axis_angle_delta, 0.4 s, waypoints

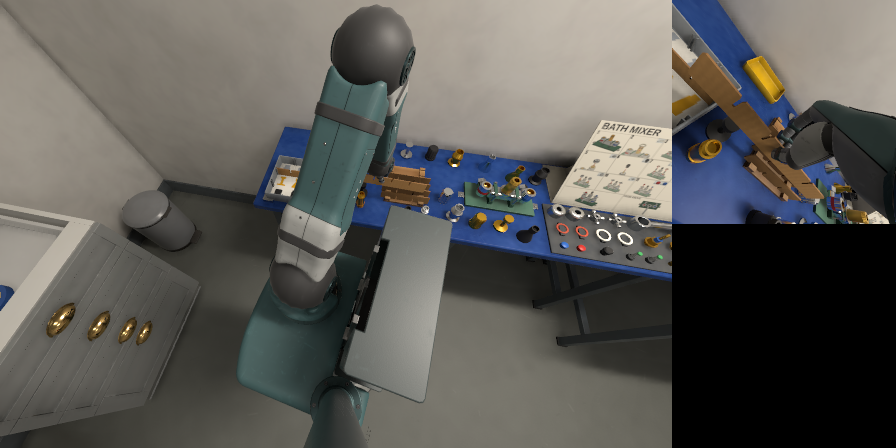R -8 -470 131, -22 -3 -98, 14 -99 0, 0, tips 15 41 124, 22 54 125, 5 55 126. Base. Head -71 62. Camera -41 112 856, 15 -44 -88, -95 -33 0

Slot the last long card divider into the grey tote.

position: 0.0 0.0 0.0; rotation: -0.24 0.97 -0.10 0.1; gripper: 0.0; thumb: 0.1 0.7 -0.2; index: -0.1 -0.6 -0.2; middle: 0.0 -0.2 -0.1
base: 10.8 0.1 0.7
head: 0.1 0.0
